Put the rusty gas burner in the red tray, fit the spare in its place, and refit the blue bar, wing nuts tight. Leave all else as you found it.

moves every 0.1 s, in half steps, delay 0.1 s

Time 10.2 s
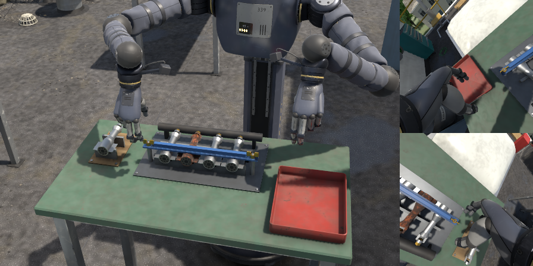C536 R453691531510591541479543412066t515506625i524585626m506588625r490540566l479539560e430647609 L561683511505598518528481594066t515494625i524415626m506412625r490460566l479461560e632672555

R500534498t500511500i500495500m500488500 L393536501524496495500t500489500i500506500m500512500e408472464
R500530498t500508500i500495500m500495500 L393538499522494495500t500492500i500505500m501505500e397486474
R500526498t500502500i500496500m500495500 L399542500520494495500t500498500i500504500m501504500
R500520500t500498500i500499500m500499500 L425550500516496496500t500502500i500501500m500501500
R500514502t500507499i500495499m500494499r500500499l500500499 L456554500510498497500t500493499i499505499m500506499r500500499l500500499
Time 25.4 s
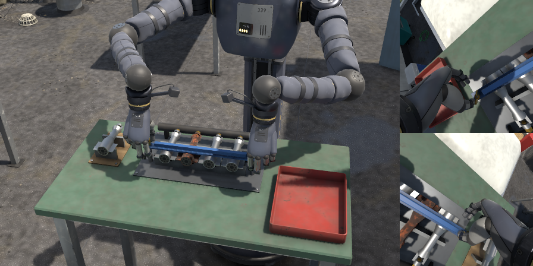C536 R459705527509591541479542412040t516519625i524573625m506574625r490540566l478539560e434654606 L536705508509591541522458588041t514481624i523426625m506426625r490460566l479461560e605671548

R486502512t498496500 L486500514
R485500510t497497500 L483498510
R485500508 L483498508t503502501
R482500504 L482498504
R480500503t496499499 L480498501t504500501
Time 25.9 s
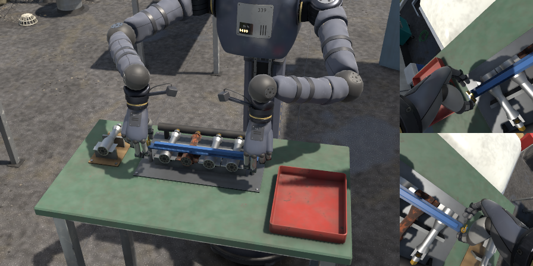C536 R456706529509591541479542412042t517517625i524573625m506574625r490540566l478539560e432654608 L533705510510591541522458588043t513484625i523426625m506426625r490460566l479461560e603671548

R480500499t495500499 L481498497t505499500
R481500495 L483498492t506497500
R484498490t495502499 L484498488t506496500
R486498486t496504499 L486500486t505495499
R490500483 L492500483t504493499
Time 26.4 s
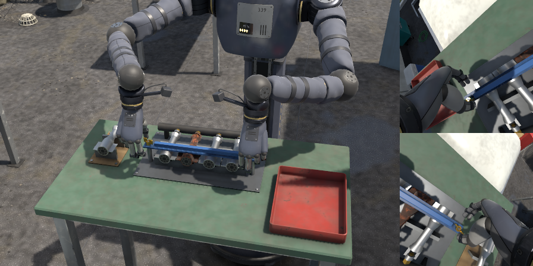C536 R453705528509591541479542412044t514515624i524573625m506574625r490540566l478539560e433654607 L529705509510590541522457588045t515486625i523426625m506426625r490460566l479461560e599670548

R494500483t497506499 L498500482t503492499
R498500482t499506500 L500498482
R502498482t500507500 L503498481t500492499
R506498485t501507500e510490486 L508498483t498492499
R510498486t502507500 L512496484
